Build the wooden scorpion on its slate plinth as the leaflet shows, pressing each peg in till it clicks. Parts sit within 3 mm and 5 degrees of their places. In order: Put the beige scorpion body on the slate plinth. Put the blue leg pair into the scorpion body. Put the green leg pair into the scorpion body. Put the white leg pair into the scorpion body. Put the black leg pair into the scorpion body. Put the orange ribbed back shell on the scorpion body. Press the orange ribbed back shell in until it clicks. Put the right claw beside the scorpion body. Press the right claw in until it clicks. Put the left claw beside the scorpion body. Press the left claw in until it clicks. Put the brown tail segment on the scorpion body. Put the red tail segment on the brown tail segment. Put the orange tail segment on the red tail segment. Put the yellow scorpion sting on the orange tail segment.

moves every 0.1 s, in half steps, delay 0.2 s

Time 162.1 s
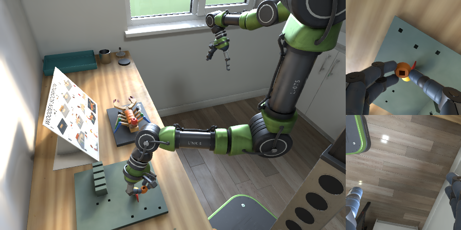C542 R570667551500600500436500577126t500425646i512574647m488574647e605580499 L479691366509599510433513427016t500517644i512482646m488486646e571622364

L484464606502392499500t500483493i500517494m500513495
L481464609503394500500
L463466612509404508500i500518493m500514494
L443470618515414516500
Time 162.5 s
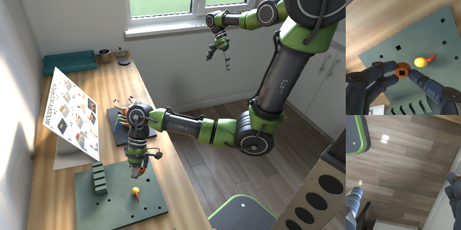C542 R570667551500600500436500577126t500425646i512574647m488574647e605580499 L476685382501599514485514402015t500516644i512482646m488486646e561622366

L429472624523418523500
L426472629527418525500
L433472629530414519500
L442470627533410513500
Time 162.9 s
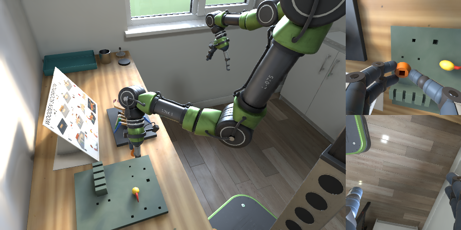C542 R570667551500600500436500577126t500425646i512574647m488574647e605580499 L467680401485597517534521408015t500516644i512482646m488486646e549620372

L458470619532408503500
L473470612529406495500
L490472604525406486500
L502472597518404478500
